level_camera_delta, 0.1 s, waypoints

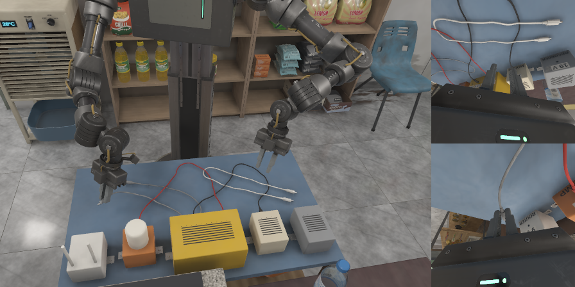R -309 868 640, -22 93 -30, 81 0 -59, 10. L 212 797 740, -20 93 -32, 84 0 -54, 28. Base. Camera 937, 4 69 73, 100 -6 0

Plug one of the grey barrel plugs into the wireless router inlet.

R486500481500461499490 L500500500 B500500500
